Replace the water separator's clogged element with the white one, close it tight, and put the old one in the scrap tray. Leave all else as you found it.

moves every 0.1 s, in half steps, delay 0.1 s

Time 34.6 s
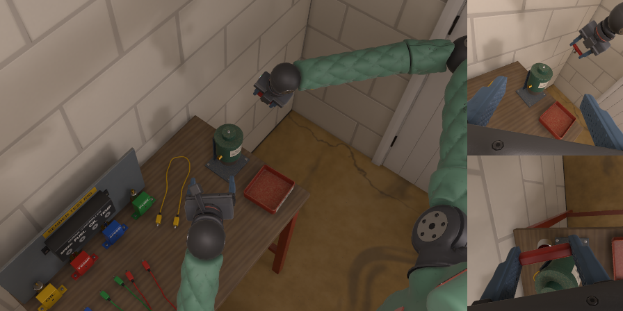C559 R528829501477590537580539455055e665759482 L490788404504542590600490501088e479842254

R538498523519470504500 L512558587489506504495e513494575
R538496523519470504500 L511558586486506505500e515492576
R539498522519470504500 L511556586486506505500e513486575
R534498518518472503500 L512556587489506504500
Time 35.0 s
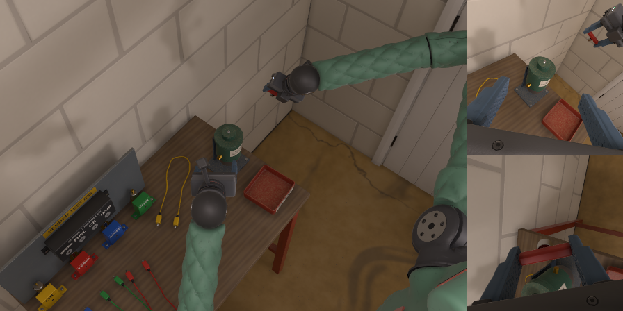C559 R536830507465583543586547481055e674744477 L492802424507551586600493496083e481841268

R528496513513478502500 L512556587489506504495
R515496506 L511556586488506506500
R506496499503498500500 L511556586488506506497
R501496496 L511556586488506503500
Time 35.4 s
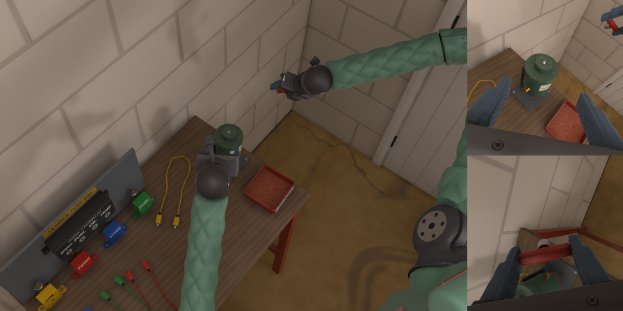C559 R541830510458579545587549495055e680735473 L495815444509559580600497492075e484837283

L512556587488506503500
L512554587489506504500
L511552581489506504496e540474590
L510546573489504504500e542474587
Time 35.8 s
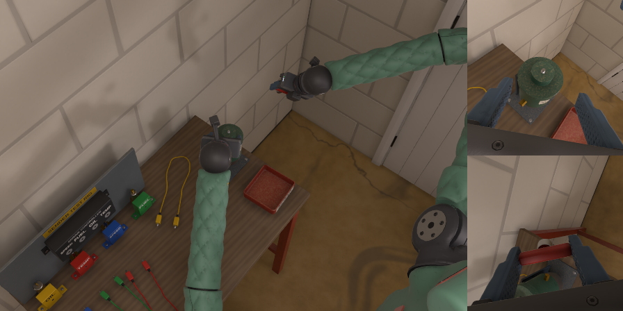C559 R541830510459579545587548495055e680735473 L497828464511566574599498487071e490831300

L511542566491504506500
L507528548495504504500
L504518531496502502500
L502506511
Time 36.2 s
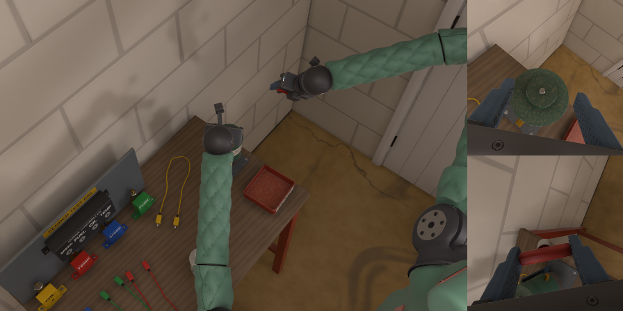C559 R541830510459579545587548495055e680735473 L499838477512571569599500484071e496827314

hold
hold
hold
L501496498
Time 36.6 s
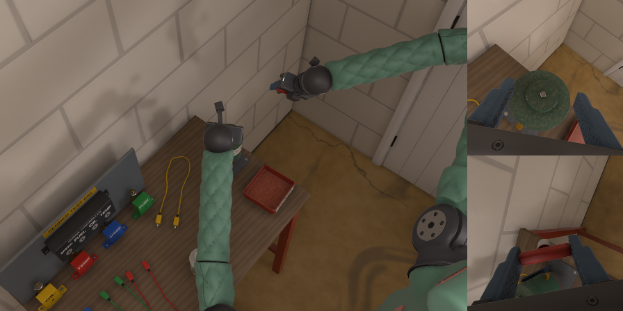C559 R541830509459579545587548496055e680735473 L499838478511572569599500484071e497826316

hold
L503504502
L506518509
L508532513
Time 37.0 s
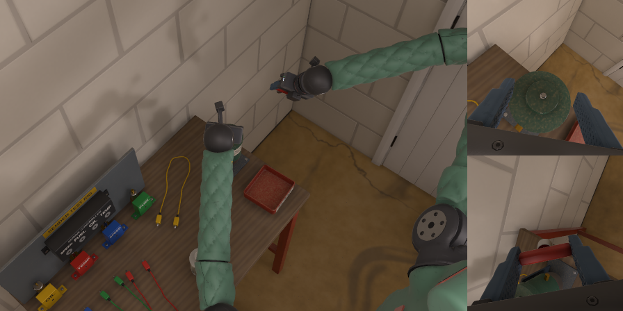C559 R541830510459579545587548495055e680735473 L499839479511572569599500484071e498826316

L506542512
L504540508500500500489
L500528500
L501516496
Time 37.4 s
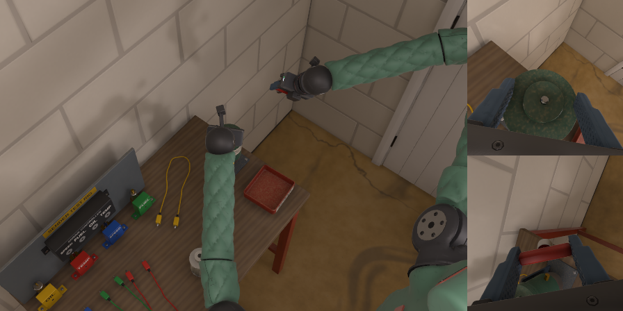C559 R541830510459579545587548495055e680735473 L500848482511572569599500484071e501828318

hold
hold
L502496497500500500460
L502496497500500500460
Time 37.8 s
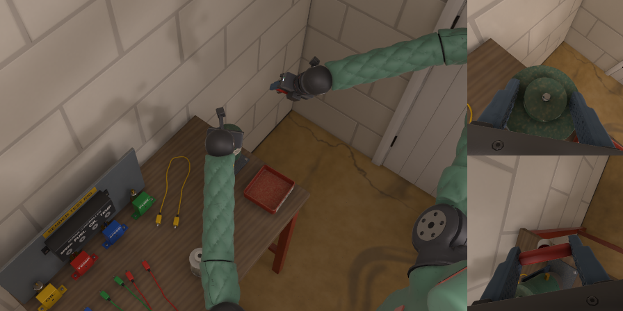C559 R541830509459579545587548495055e680735473 L500850482511572569599500484050e501829318

L502496497500500500460
L502496497500500500490
L502492497500500500490
L501476498500500500490
L501456496
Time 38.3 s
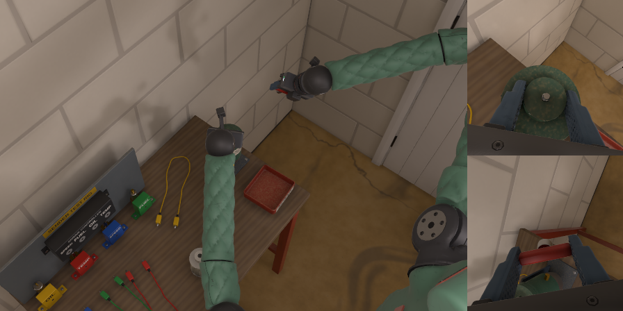C559 R541830510459579545587548495055e680735473 L500850482511572568599500484046e501829318

L500440487e498478513
L494430475e490480503
L483432450500498500500e477488480
L474438425500494500500
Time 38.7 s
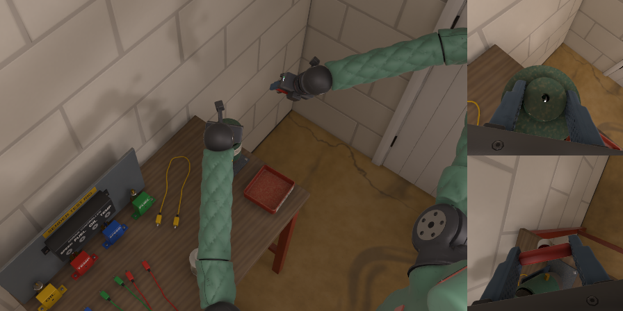C559 R541830510458579545587548495055e680735473 L498837478511572568599500484046e498826317

L466452412501492498500
L467464410501492498500
L471496418500492500500
L476532432500492500500
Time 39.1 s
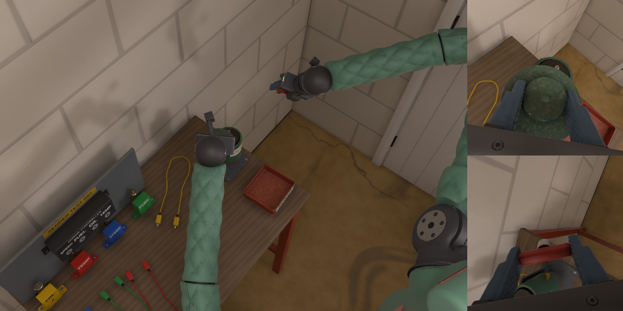C559 R541830509459579545587548496055e680735473 L491828460507572569600500490046e488827303

L483566447500494500500
L486584459500494500500e514552465
L488596469e522554474
L495600476
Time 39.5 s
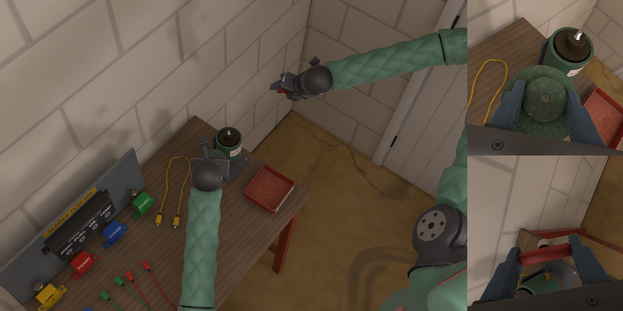C559 R541830510459579545587548495055e680735473 L487844450503572570600500495046e487836290

L496600482
L495600486
L500598490
L502598491
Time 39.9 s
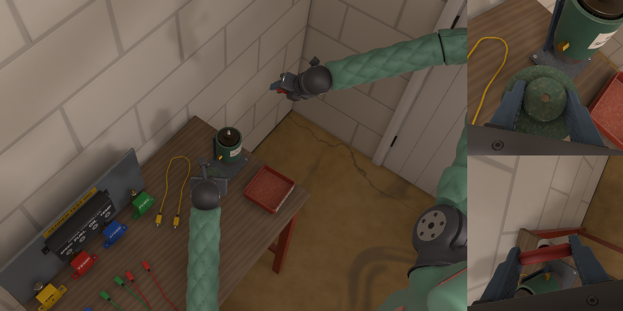C559 R541830509459579545587548495055e680735473 L486867447503572570600500495046e491847284

L499592494
L501580496
L502556497
L501538496
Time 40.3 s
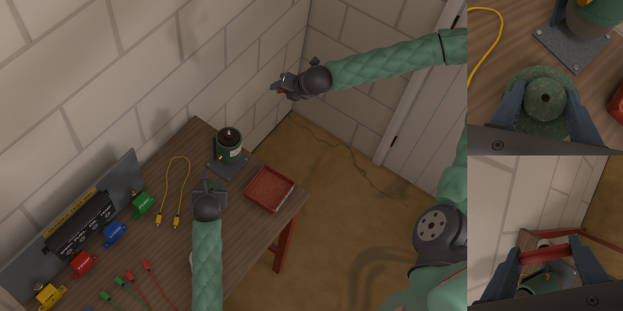C559 R541830510459579545587548495055e680735473 L486887446503572569600500495046e496854282

L501524496
L501514498
L501504498
hold
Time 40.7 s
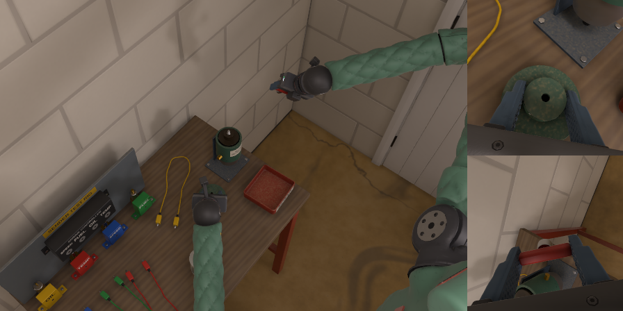C559 R541830509459579545587548495055e680735473 L485892446503572570600500495046e498856282

hold
L501496498
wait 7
L502496497500500500524
hold
hold
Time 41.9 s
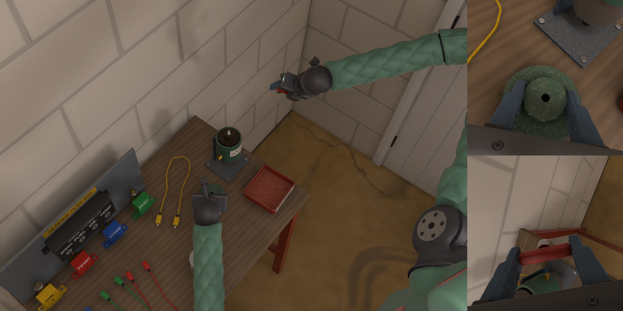C559 R541830510459579545587548495055e680735473 L485892446503572570600500495046e498856282

hold
L501492498
L501476498
L501456498
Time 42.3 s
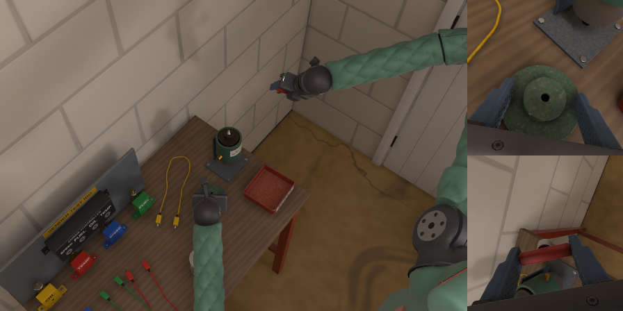C559 R541830510459579545587548495055e680735473 L486892446503572570600500495070e498856282

L501430498
L503410500
L506400505
L508398513
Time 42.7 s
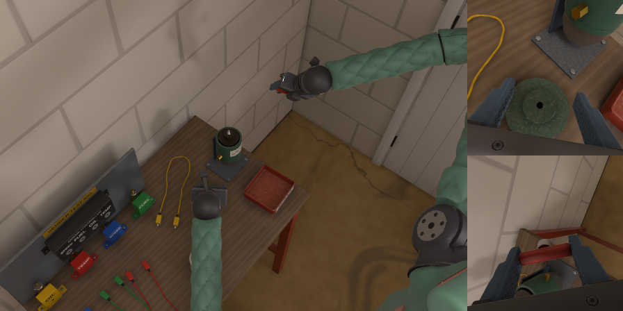C559 R541830510459579545587548495055e680735473 L486878447503572570600500495070e494851282

L512398521500502500500
L516400532500504500496
L522412547500506500500
L528424559500508500493
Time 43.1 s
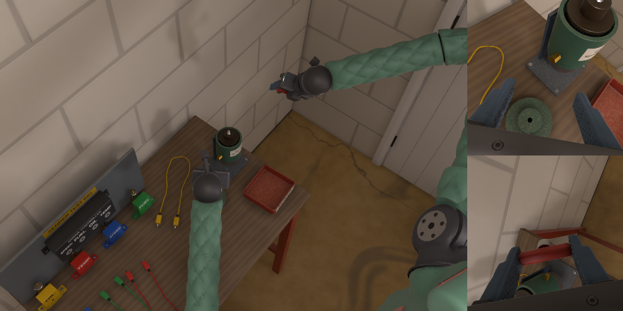C559 R541830510459579545587548495055e680735473 L488857452504572569600500494070e490842289

L535440574500508500500
L537456580500508500500e537458598
L536466575500508500500
L529470562502506501497
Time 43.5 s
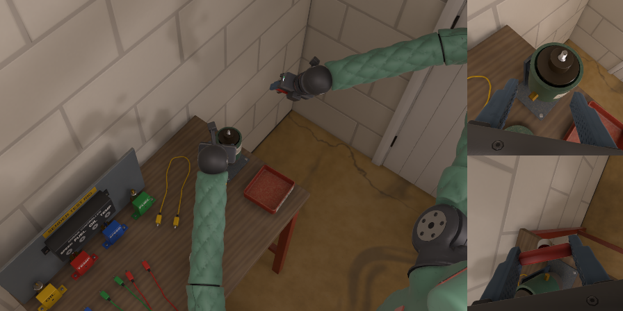C559 R541830510459579545587548495055e680735473 L494845468509572569599500488063e493832305

L519478542502504501500
L514484525
hold
hold
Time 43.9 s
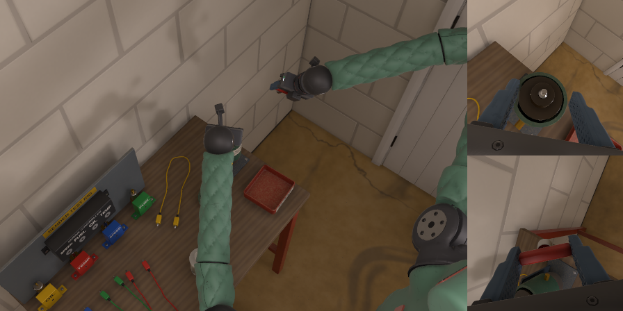C559 R541830510459579545587548495055e680735473 L499841479511572568599500484060e498826316

L502496497
hold
hold
hold
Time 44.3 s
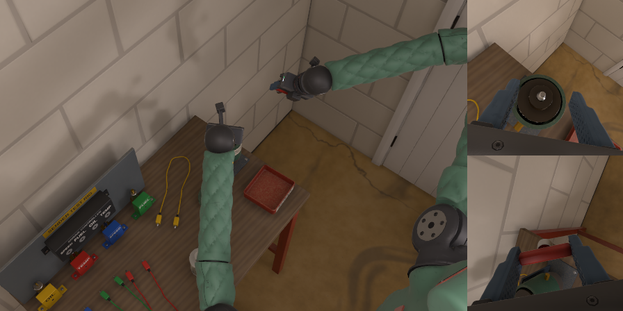C559 R541830509459579545587548495055e680735473 L499840479511572569599500484060e498826316

L501494496
L502492494
hold
hold
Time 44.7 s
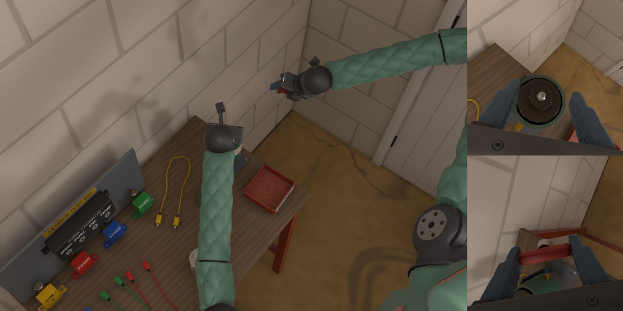C559 R541830510459579545587548495055e680735473 L499840479511572569599500484060e498826316

hold
L502512504
L503528510
L504538511
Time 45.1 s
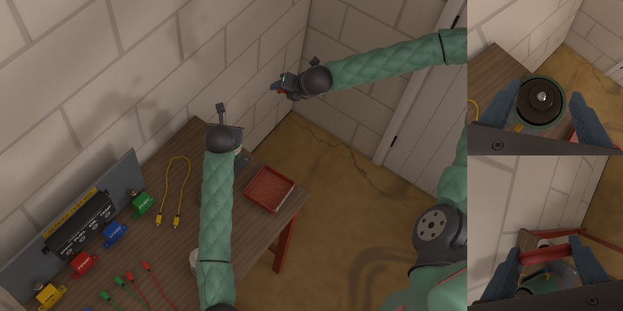C559 R541830509459579545587548495055e680735473 L500842479511572568599500484060e498826316

L504540508500500500488
L503534502
L501520498
L501508496
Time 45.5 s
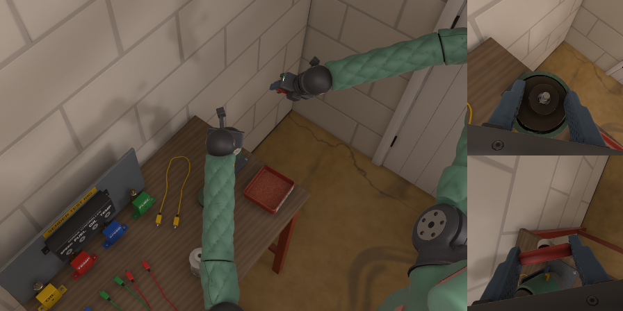C559 R541830510459579545587548495055e680735473 L500851482511572568599500484048e501828318

hold
hold
L501494498500500500460
L501494498500500500460
L502496497502500501460
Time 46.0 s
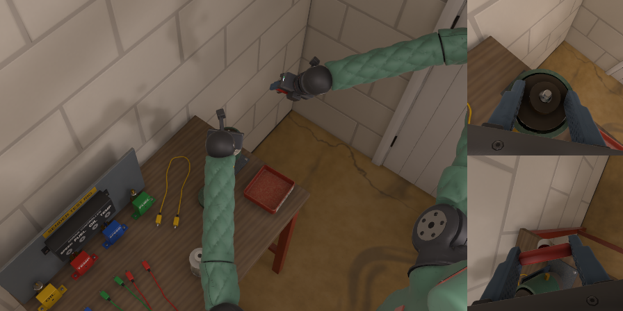C559 R541830509459579545587548495055e680735473 L500851481511572568599500484048e501829318

L501496496502500501467
L501494496
L502476497
L502450497
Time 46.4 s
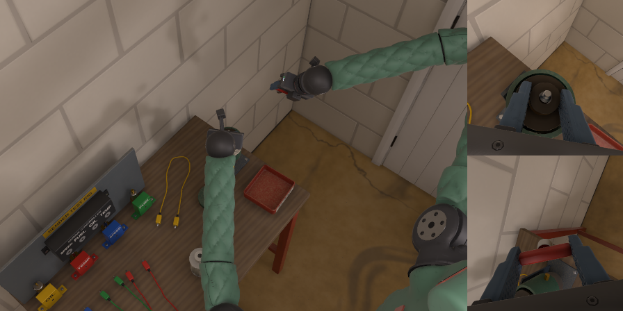C559 R541830510459579545587548495055e680735473 L500851481511572569599500484033e501829317

L502418497e501466526
L502400497
L502392497
L504394495
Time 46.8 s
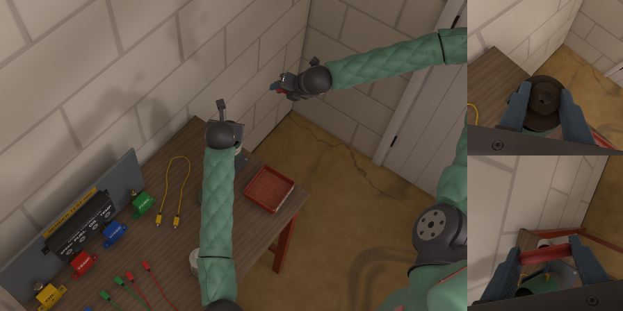C559 R541830510459579545587548495055e680735473 L500837481511572569599500484033e499823319

L509416492
L516438485
L540466467501502498500
L564490448500506500500e500530483
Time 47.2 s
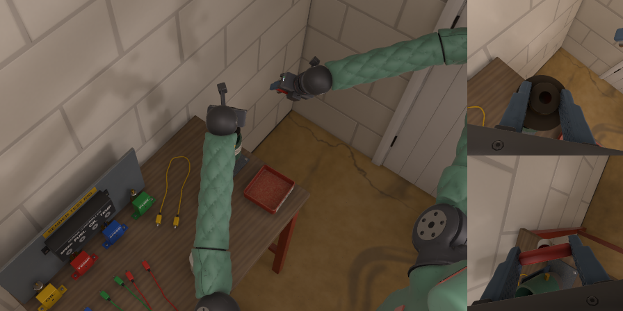C559 R541830510459579545587548495055e680735473 L502819480511572569599500484033e495815320

L578510436500508500500
L586522432500508500500
L582538434500508500500
L577554441498510499500
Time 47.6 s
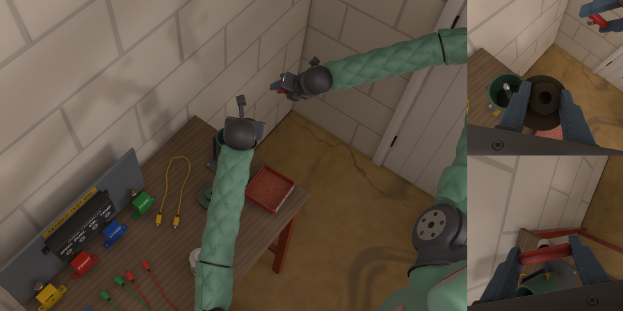C559 R541830509459579545587548495055e680735473 L517820468513572568598501480033e493823312

L566572449500510497500
L553586460500506500500e523564470
L541598468500504500500e528564473
L527598478e527556478
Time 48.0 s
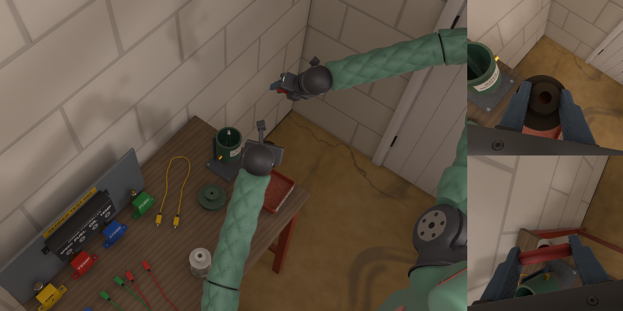C559 R541830510459579545587548495055e680735473 L531836457518572567597500474033e494836302

L516594485
L510584490
L505560494
L502538497
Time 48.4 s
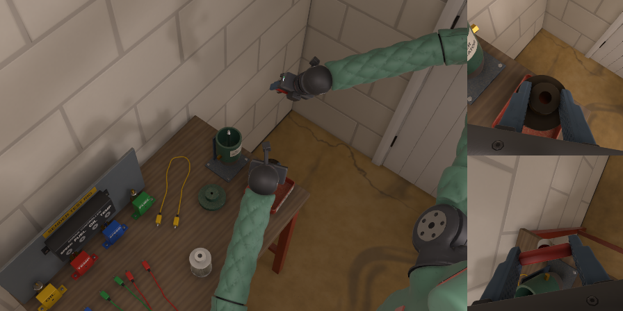C559 R541830510459579545587548495055e680735473 L535856454519572567596500473033e499847296

L501514498
L502502497
hold
hold
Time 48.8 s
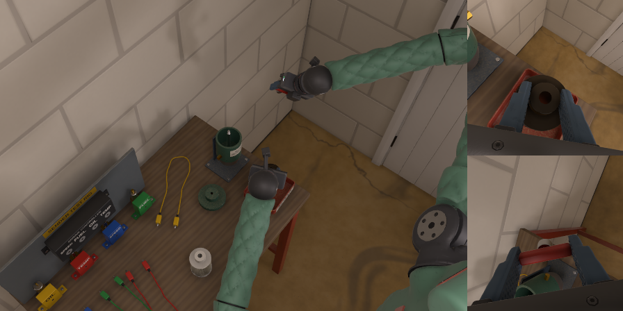C559 R541830510459579545587548495055e680735473 L535862454518572567596500473033e500849295

L500516497
L500538497
L502544497
L502538497
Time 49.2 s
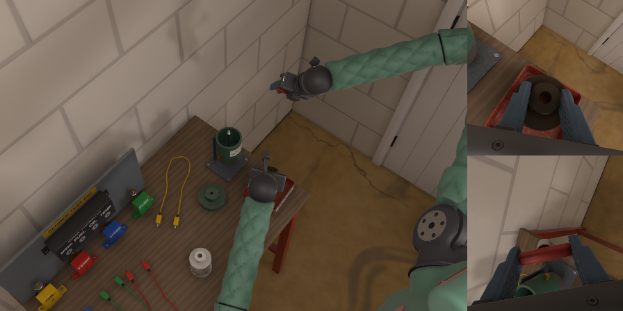C559 R541830509459579545587548495055e680735473 L535868454519572567596500473033e501851294

L501528496
L501516496
L502506497
hold
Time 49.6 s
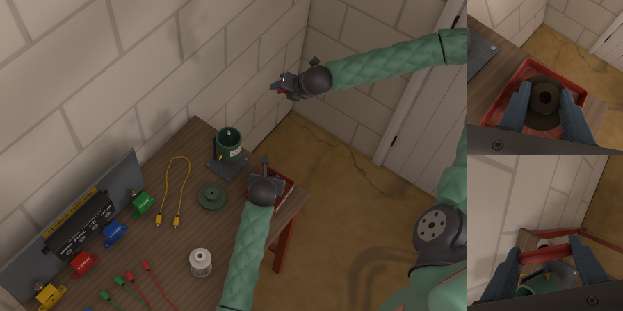C559 R541830510459579545587548495055e680735473 L535874453519572567596500473033e503854293

hold
hold
L501498498500500500527
hold
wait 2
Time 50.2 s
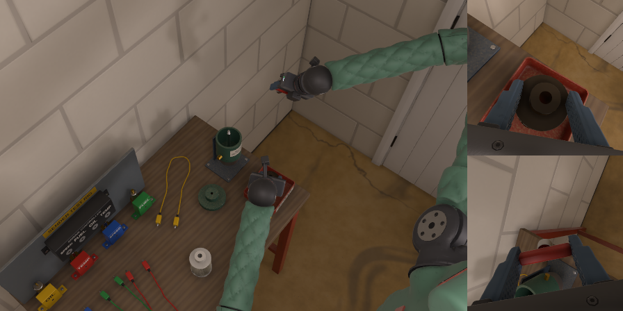C559 R541830510459579545587548495055e680735473 L535874454518572567596500473060e503854293

L500486497
L500466497
L496454489
L485452474
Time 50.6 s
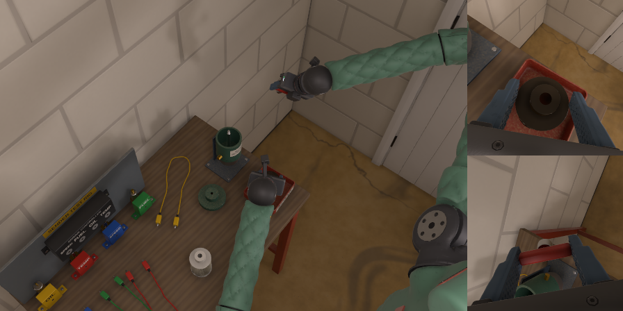C559 R541830510459579545587548495055e680735473 L535871454518572567596500474060e502853294

L466460452500498500500
L450472430500494500500
L437482415500488500500
L435490411500486500500
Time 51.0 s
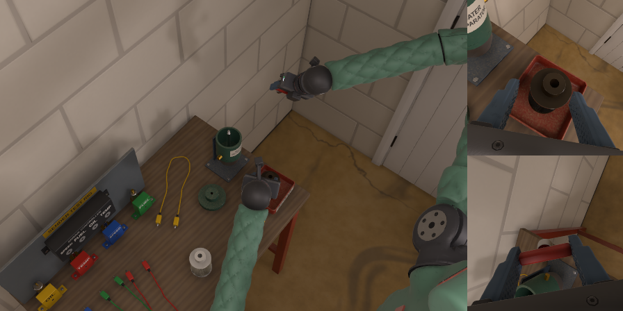C559 R541830510458579545587548496055e679735473 L527864444517572567597500476060e495851285

L435496411500486500500e482514421
L433498409500484500500
L433500412500484500500
L433500412500484500500
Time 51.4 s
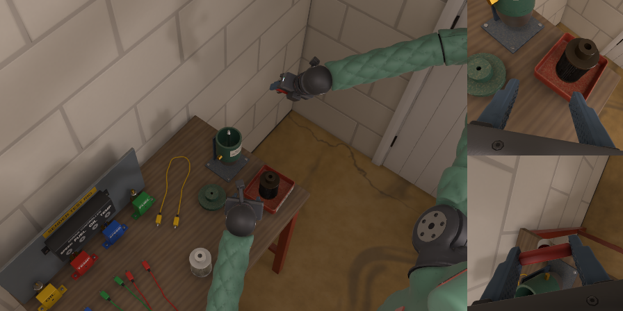C559 R541830509459579545587548495055e680735473 L512863425509572569599500487060e490854265

L430500410500484500500
L431500408500484500500
L432498411500486500500
L432500411500484500500
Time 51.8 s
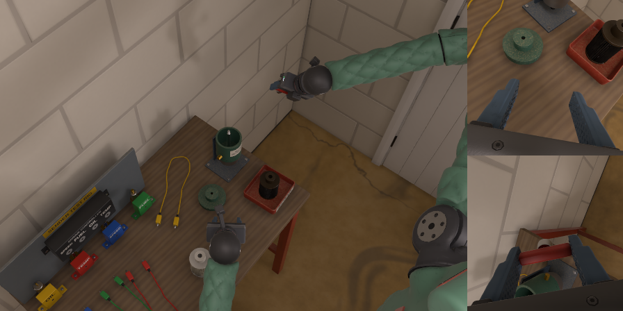C559 R541830509459579545587548495055e680735473 L497863406501572570600500499060e488855245

L437500415500484500500
L443502422500488500500
L453500437500490500500
L468498456500492500500
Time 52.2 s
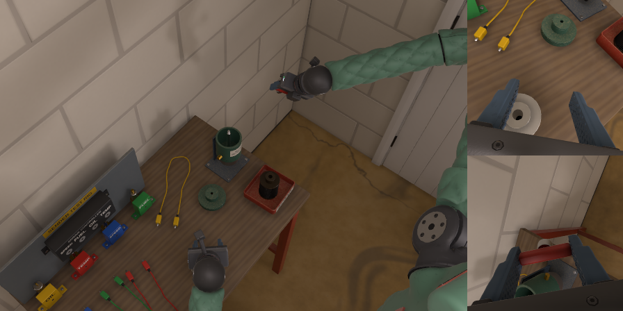C559 R541830509459579545587548495055e680735473 L483864388493572569600500510060e487854227

L484498475
hold
hold
hold
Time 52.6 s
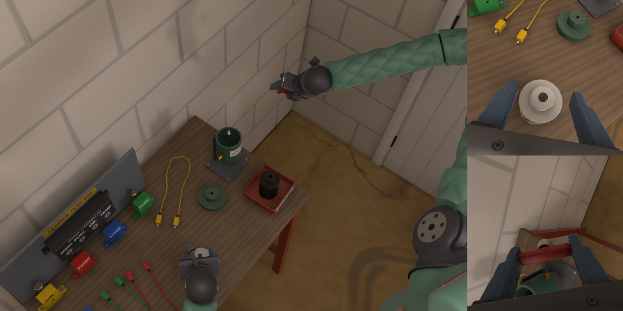C559 R541830510459579545587548495055e680735473 L478864382491572569599500513060e487854221

L502496497
L503504500
L502518507
L502532511
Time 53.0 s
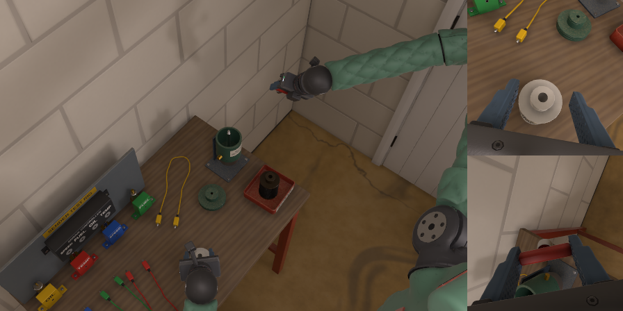C559 R541830509459579545587548495055e680735473 L478865382491572569599500513060e488854221

L503540510
L502538504502498501497
L501528498
L502514497500500500500
